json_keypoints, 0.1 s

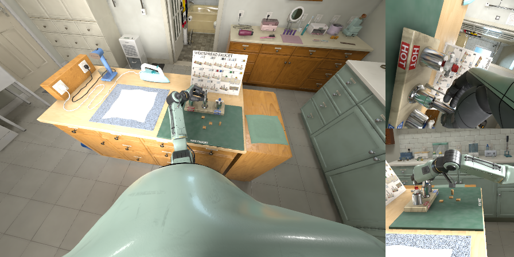R 754 -215 139, -5 -92 -38, 100 -2 -9, 22, tips 17 36 149, 31 77 150, 9 76 150, -14 52 67. Camera 100 -13 762, 55 -10 -83, -18 -98 0
{"arm": {"points": [761.0, -104.1, 184.8, 733.7, -214.4, 140.7, 775.1, -215.3, 137.1], "thumb": [17.3, 35.5, 148.7], "index": [30.7, 76.6, 149.8], "middle": [8.6, 75.7, 150.1], "ring": [-14.2, 51.8, 67.4]}}

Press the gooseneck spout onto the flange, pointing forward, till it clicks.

{"arm": {"points": [762.4, -80.0, 196.6, 728.7, -190.1, 153.2, 783.1, -191.3, 148.4], "thumb": [19.3, 29.5, 148.7], "index": [30.8, 83.6, 149.8], "middle": [8.7, 81.7, 150.2], "ring": [-14.3, 51.3, 72.8]}}
